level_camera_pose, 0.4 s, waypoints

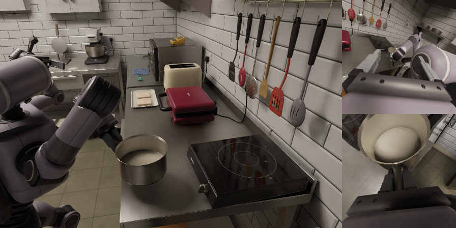R -200 465 667, 59 73 -34, -50 0 -87, 24. L -488 213 875, 88 7 -48, -45 -24 -86, 94. Camera 587, -1 45 89, 100 2 0
R450616417559573466450500413024 L378553469588507452455476414094

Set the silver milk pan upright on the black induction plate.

R466606428563571469455500410000
